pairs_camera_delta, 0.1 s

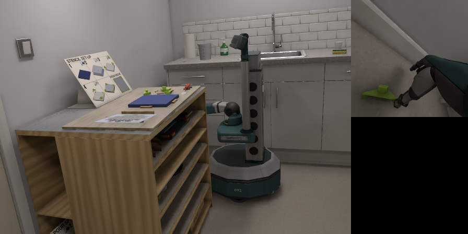R -66 423 2752, 3 94 34, -85 -15 50, 63, tips 14 -7 124, 15 99 126, 6 43 74. Base. Camera 1227, -9 -96 -28

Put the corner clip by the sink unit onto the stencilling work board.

position x=+8 y=+4 z=+5 rotation rx=+0.0 ry=+0.3 rz=+0.2 grip=-2 thumb thumb_x=+3 thumb_y=+3 thumb_z=+1 index index_x=+0 index_y=-1 index_z=+0 middle middle_x=+0 middle_y=+0 middle_z=+0 | base forward=+0 left=+0 turn_left=+0.0
